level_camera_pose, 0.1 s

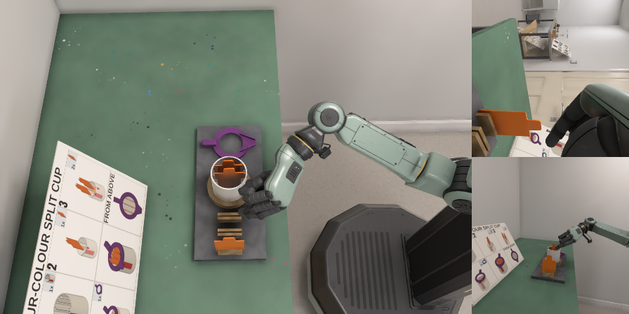R 10 1016 376, -80 59 -9, -3 -19 -98, 20, tips 19 28 149, 20 82 150, 8 53 85, -13 48 79. Camera 1181, -1 90 43, 100 1 0
R502754344420559491497481402020t500500500i500500500m500500500r500500500

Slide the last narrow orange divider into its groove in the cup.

R503754332420559489500481402018t500502500m499500502r500500501
